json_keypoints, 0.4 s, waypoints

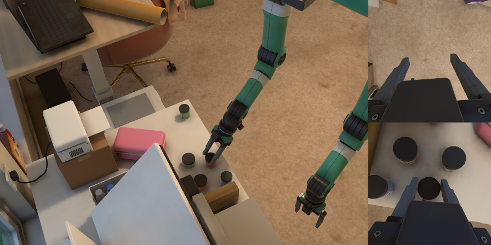R 316 -215 752, 51 -14 -85, -26 -97 0, 43. L 229 200 675, 0 0 -100, 0 -100 0, 80. Base. Camera 953 440 2224, -38 -46 -80, -70 71 -8
{"right": {"points": [254.6, -198.6, 853.9, 324.1, -184.5, 752.1, 307.7, -245.3, 751.9]}, "left": {"points": [228.9, 199.7, 795.0, 229.3, 149.7, 675.0, 229.3, 249.7, 675.0]}, "base": [0.0, 0.0, 0.000]}

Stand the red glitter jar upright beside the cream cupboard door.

{"right": {"points": [254.6, -198.6, 853.9, 328.8, -166.7, 752.0, 302.9, -263.3, 751.9]}, "base": [-0.1, 0.0, 0.000]}
